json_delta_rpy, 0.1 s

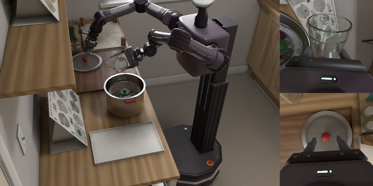R 603 -537 86, 42 -7 -90, -17 -98 0, 70. L 534 -67 282, 91 -20 -36, 25 -44 86, 77. Base. Camera 944 1296 1263, -29 -71 -64, -93 37 1

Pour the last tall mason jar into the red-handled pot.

{"right": {"position": {"x": 0.3, "y": 0.4, "z": 0.0}}, "left": {"position": {"x": 14.7, "y": 18.4, "z": -2.3}, "rotation": {"roll": 2.3, "pitch": -0.1, "yaw": -0.5}, "grip": 0.61}}
